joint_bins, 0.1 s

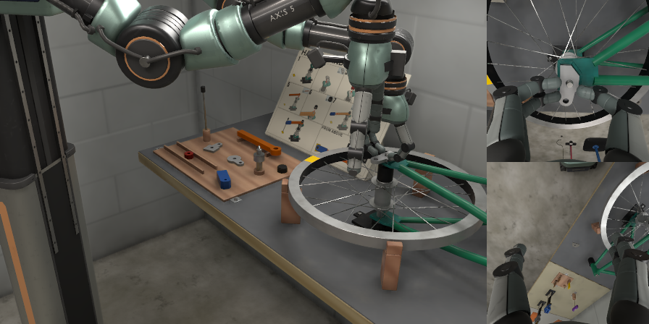R joints 47 -13 68 -9 -115 -85, 619 -137 1159, 0 0 -100, 0 100 0, 126, tips 0 -75 146, 12 74 147, -12 74 147. L joints 46 -3 38 -2 -83 147, 637 211 977, 1 1 -100, 81 -58 0, 20, tips 0 21 130, 12 -16 131, -12 -17 131. Torso joints 930. Base. Camera 681 -831 1461, -29 85 -44, 95 32 -2

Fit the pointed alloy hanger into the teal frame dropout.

128 128 128 128 128 128 255 128 128 128 128 128 128 128 128 128 128 128 127 128 129 128 11 128 127 127 128 128 128 128 128 128 128 128 128 128
